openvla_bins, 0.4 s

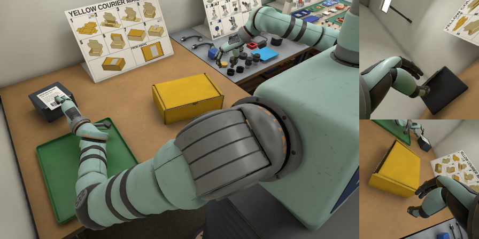R 180 -210 919, 0 69 72, -100 -5 5, 32, tips 13 17 104, 18 61 106, 3 61 105. L -401 -44 830, -65 -11 75, 34 84 42, 28, tips 13 -19 104, 17 -60 105, 4 -60 105. Base. Camera 647, 0 -69 -72

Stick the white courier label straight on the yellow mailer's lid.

128 128 128 128 128 128 101 128 128 128 128 128 128 128 128 128 115 120 137 128 128 128 89 128 128 128 128 128 128 128 128 128 128 128 128
